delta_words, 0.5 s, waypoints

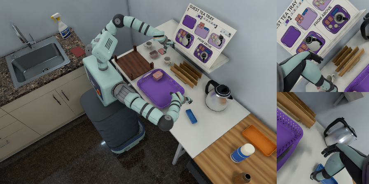R 276 1239 708, 0 100 1, 93 0 37, 60, tips 13 3 105, 18 76 105, 4 76 106. L 166 966 1034, 0 100 0, -83 0 -56, 80, tips 13 7 104, 18 -86 105, 3 -85 105. Base. Camera 1318, -6 83 56, 100 8 0

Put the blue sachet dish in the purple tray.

R right 45 down 6 near 77 cw 3t500499500i500500500m499500500 L right 0 tipaway 0 close 1t500500500i500501500m500499500 B500501500
